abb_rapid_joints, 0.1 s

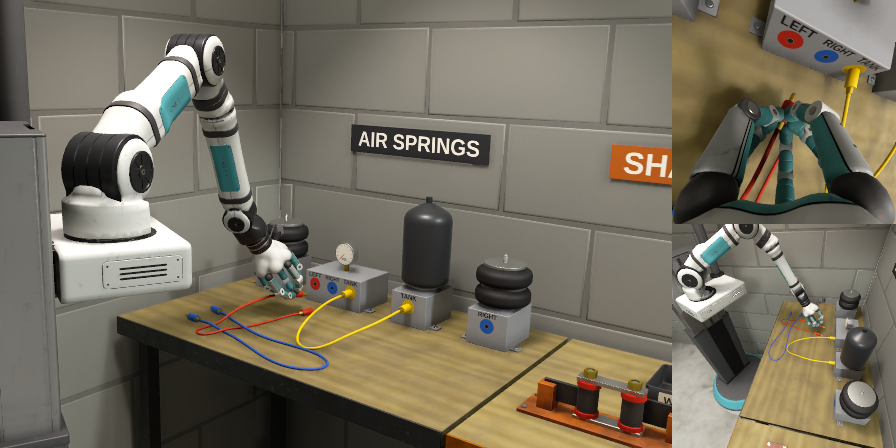R joints -45 53 101 82 -22 61, 572 386 57, 58 6 -81, -15 -97 -18, 10, tips 0 -12 144, 11 -4 144, 7 10 143, -6 14 145, -13 -7 145. Torso joints 823. Base. Camera -171 -1192 591, 47 86 -20, 88 -47 3
MoveAbsJ [-45.1,53.3,100.7,81.7,-21.6,60.6], vmax, fine, tool0;
g_MoveTo 10.2;
Set_thumb [0.0,-12.1,144.1];
Set_index [10.9,-3.5,144.2];
Set_middle [6.9,9.7,143.4];
Set_ring [-6.4,13.9,145.2];
Set_little [-13.3,-7.1,145.2];
Set_torso [823.2];
Set_base [0.0,0.0,0.0];

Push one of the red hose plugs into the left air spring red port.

MoveAbsJ [-45.9,52.9,101.0,82.1,-22.0,60.6], vmax, fine, tool0;
g_MoveTo 0.0;
Set_thumb [0.0,-11.9,143.6];
Set_index [7.3,-2.3,142.2];
Set_middle [5.7,8.6,142.8];
Set_ring [-4.9,7.1,141.6];
Set_little [-7.9,-2.2,141.7];
